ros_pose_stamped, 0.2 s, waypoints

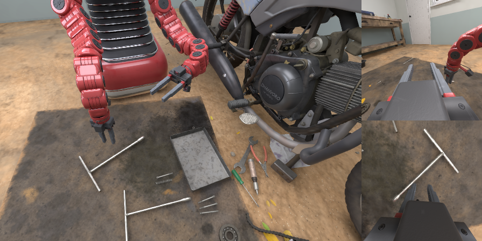R 633 -204 127, 7 -7 -99, -46 -89 3, 30. L 686 27 379, 50 -86 -9, -87 -50 0, 45. Camera 1141 -82 794, -59 26 -77, 35 93 4
right_pose: {position: {x: 0.6331, y: -0.2038, z: 0.1265}, orientation: {x: 0.970, y: -0.238, z: 0.044, w: 0.026}}
right_gripper: {position: 0.0301}
left_pose: {position: {x: 0.6864, y: 0.0273, z: 0.3787}, orientation: {x: 0.639, y: -0.368, z: 0.585, w: 0.337}}
left_gripper: {position: 0.0450}

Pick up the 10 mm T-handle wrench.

right_pose: {position: {x: 0.6227, y: -0.2029, z: 0.1069}, orientation: {x: 0.931, y: -0.332, z: 0.085, w: 0.128}}
left_pose: {position: {x: 0.6864, y: 0.0272, z: 0.3787}, orientation: {x: 0.638, y: -0.368, z: 0.585, w: 0.338}}
